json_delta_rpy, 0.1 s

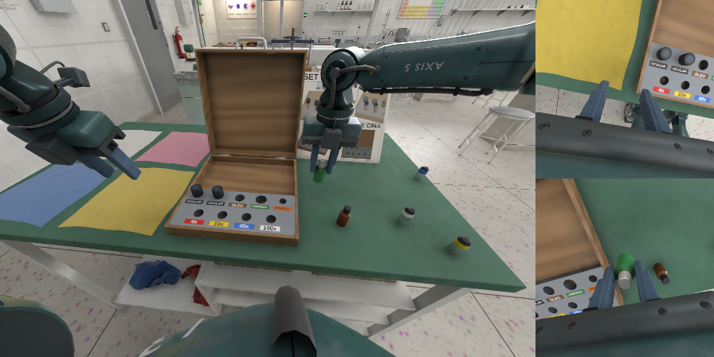R 480 -88 919, 0 -1 -100, -7 -100 1, 28. L 353 315 974, 29 1 -96, 0 -100 -1, 45. Base. Head 6 40. Camera 114 8 1182, 76 8 -64, 10 -100 0

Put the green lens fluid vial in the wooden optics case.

{"right": {"position": {"x": -4.4, "y": 17.6, "z": 0.3}, "rotation": {"roll": -0.2, "pitch": 0.0, "yaw": 0.4}, "grip": 0.22}}
